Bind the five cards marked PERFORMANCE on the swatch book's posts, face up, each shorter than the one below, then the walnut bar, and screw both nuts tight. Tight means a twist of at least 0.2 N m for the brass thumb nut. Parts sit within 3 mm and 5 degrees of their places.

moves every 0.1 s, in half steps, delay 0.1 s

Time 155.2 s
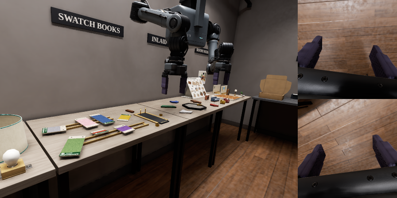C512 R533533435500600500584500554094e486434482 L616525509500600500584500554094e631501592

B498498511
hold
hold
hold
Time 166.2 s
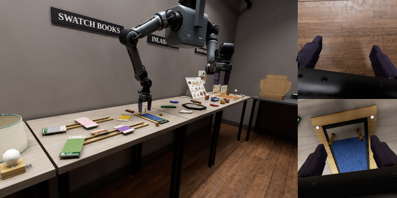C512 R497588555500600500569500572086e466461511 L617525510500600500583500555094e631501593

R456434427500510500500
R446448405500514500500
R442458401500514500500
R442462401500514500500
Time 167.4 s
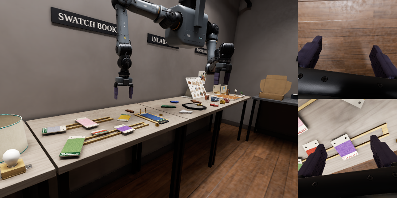C512 R461555497500600500587500549086e454411512 L617525509500600500583500555094e631500593

R442462401500514500500e501500498
R440462400500514500500e502504496
R440462400500514500500
R442464401499514502500
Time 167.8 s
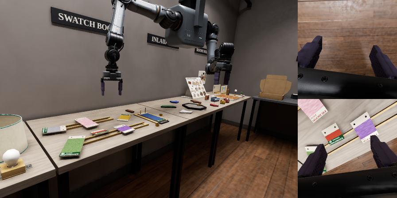C512 R448546475500600500592500539086e454410512 L617525509500600500583500555094e631500593

R443462399499514502500
R445464404499514502500
R449468413500512500500
R460476433500508500500
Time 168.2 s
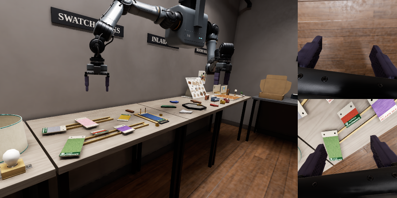C512 R435538453500600500596500529086e456418507 L617525509500600500583500555094e631501593

R475484458499506502500
R487492481499504502500
hold
hold
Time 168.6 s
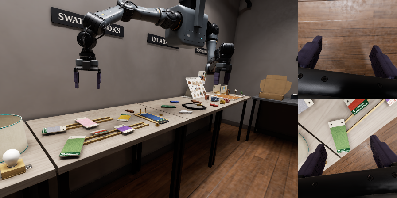C512 R429534443500600500597500524086e460428502 L617525509500600500583500555094e631501593

hold
B501496500
B504484500
B507471500
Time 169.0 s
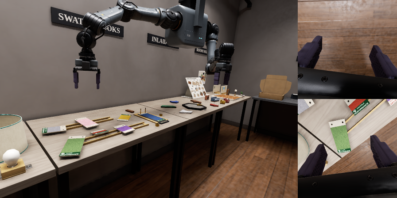C512 R428535442500600500597500524086e458428500 L616525508500600500583500555094e629501591

B509465500
B507470500
B504484501
hold
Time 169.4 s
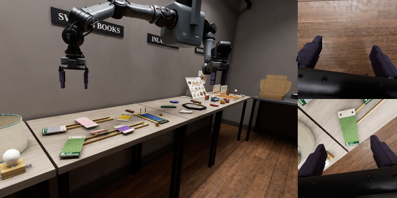C512 R418533431500600500597500524086e451428491 L606525498500600500583500555094e621501583

hold
hold
hold
hold
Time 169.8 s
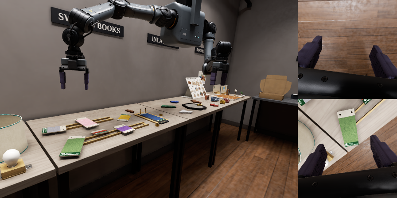C512 R419534432500600500597500524086e451428490 L607525499500600500583500556094e621501582

hold
R500502500 L500502500
R500508500e500508500 L500508500e500508500
R500518500e500518500 L500518500e500520500
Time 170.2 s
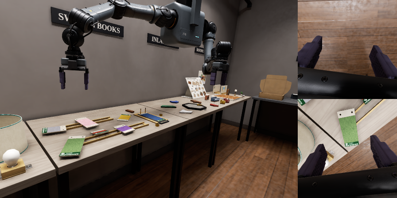C512 R419535432500600500597500524086e451429490 L607526498500600500583500556094e621501582

R500528500e500528500 L500528500e500530500
R500536500e500538500 L500538500e500536500
R500546500e501546498 L500546500e501540503
R499552502e503548497 L499552502e500542504
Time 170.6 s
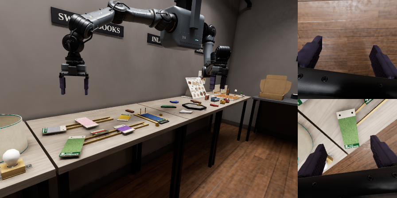C512 R419543432500600500597500524086e451437490 L607534498500600500583500556094e621509583

R503546499e501544498 L500546500e499542502
R500540500e500540500 L500540500e500542500
R498538499e499538502 L500538500e500540500
R500540500e500540500 L500540500e500540500
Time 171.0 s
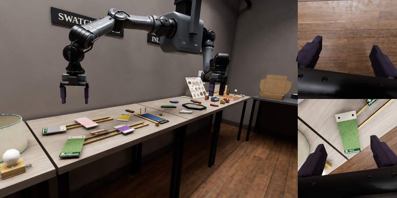C512 R419552432500600500597500524086e451444490 L607543498500600500583500556094e621516583

R500542500e500542500 L500542500e500540500
R500540500e500540500 L500538500e500540500
R500540500e500538500 L500538500e500540500
R500538500e500538500 L500538500e500540500
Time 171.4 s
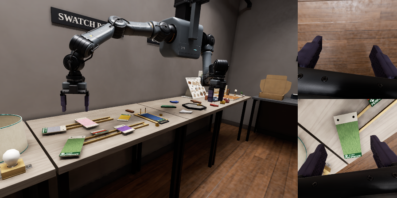C512 R419561432500600500597500524086e451453490 L607552498500600500583500556094e621525583

R500538500e500540500 L500540500e500540500
R500538500e500540500 L500540500e500540500
R500540500e500540500 L500540500e500540500
R500540500e500538500 L500538500e500540500
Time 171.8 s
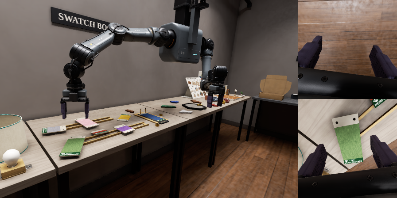C512 R419569432500600500597500524086e451462490 L607561498500600500583500556094e621534583

R500540500e500538500 L500538500e500540500
R500538500e500538500 L500538500e500540500
R500540500e500540500 L500540500e500540500
R500540500e500540500 L500540500e500540500
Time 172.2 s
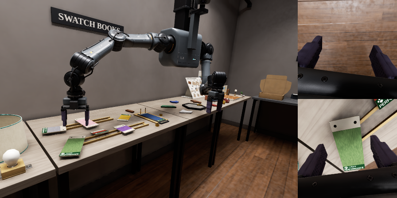C512 R419578432500600500597500524086e451471490 L607570498500600500583500556094e621543583

R500534500e499536502 L500536500e501540498
R500524500e496528505 L500526500e502538496
R498514499e497518503 L500514500e502524496
Le501506498
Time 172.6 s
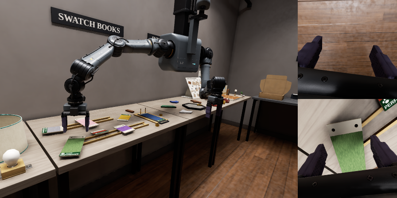C512 R419585432500600500597500524086e450479490 L607577499500600500583500556094e621551583

hold
hold
hold
hold
R499518502
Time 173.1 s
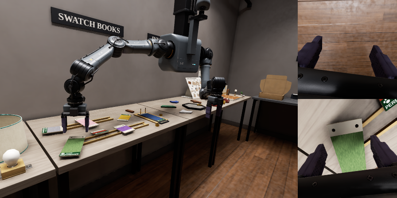C512 R419585432500600500597500524086e451480490 L607577499500600500583500556094e621552582

R498536504
R500542504
R499536502498498499500
R500530500
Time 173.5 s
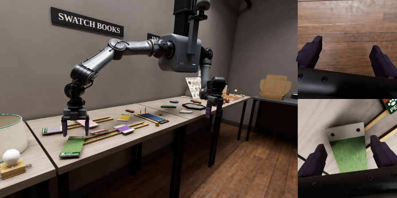C512 R419592432500600500597500524086e452485489 L607577499500600500583500556094e621552582

R499522502500500500500
R500514500
hold
hold
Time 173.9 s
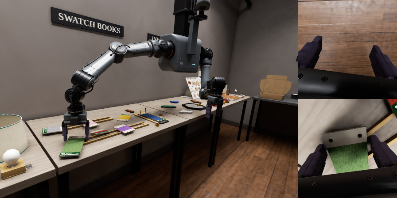C512 R418596432501600500597500525086e454488488 L607577499500600500583500556094e621552582

hold
hold
R501500498500500500478
hold
hold
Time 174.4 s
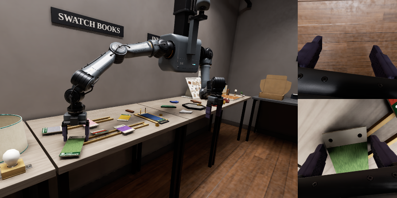C512 R419596432501600500597499525086e454488488 L607577499500600500583500556094e621552582

hold
hold
hold
R500490500
R500470500
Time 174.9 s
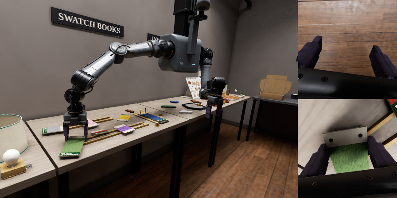C512 R419596432501600500597499525075e454487488 L607577499500600500583500556094e621552582

R500444504
R503418512502498501500
R515422531502492501500
R531454558500486500500
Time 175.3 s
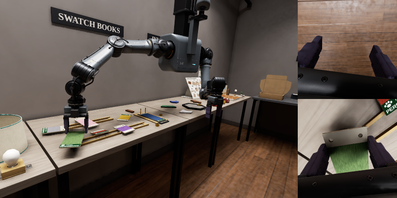C512 R419585433500600500597500525075e449476492 L607577499500600500583500556094e621552582

R544482582501484498500
R552496598501482498500
R557500605501478498500
R560504609501478498500
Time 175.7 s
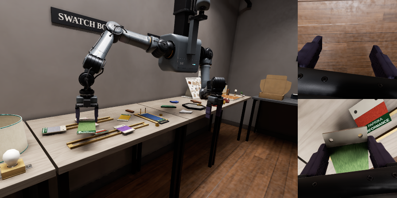C512 R428578450499600500593501537075e444456503 L607577499500600500583500556094e621552582

R560506609501478498500
R559506606501478498500
R557508605501476498500e498468534
R558508608500476500500
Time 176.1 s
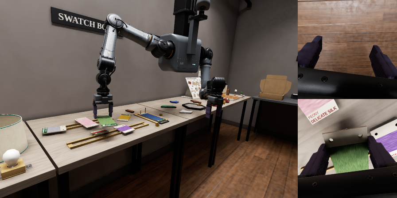C512 R443579476500600500584500554075e443443514 L607577499500600500583500556094e621552582

R558508608500478500500
R555510602501480498500
R549510590501482498500
R537506569500486500500
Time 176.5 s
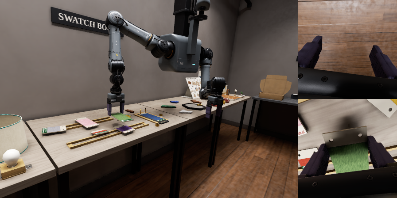C512 R454581497500600500575500566075e443439517 L607577499500600500583500556094e621552582

R523504546500490500500
R512502521
hold
R500500500
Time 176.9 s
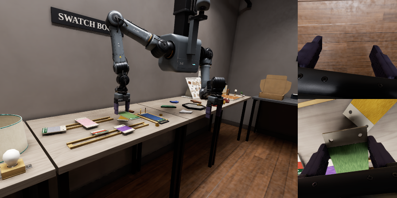C512 R460582508500600500570500572075e443439517 L607577499500600500583500556094e621552582

hold
B500501500
B498507500
B496518500
B493531500
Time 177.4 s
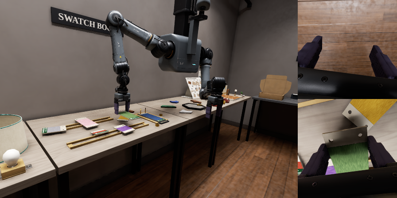C512 R461582508500600500570500572075e444439518 L608577499500600500583500556094e622552583

B491543500
B489551500
B488557500
B487559500
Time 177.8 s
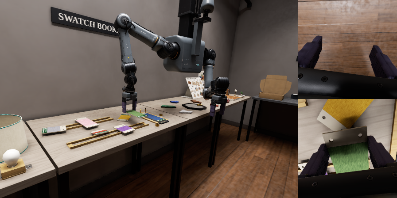C512 R473582521500600500570500572075e456439530 L620577512500600500583500556094e634552596

B487559500
B488556500
B489550500
B491541500
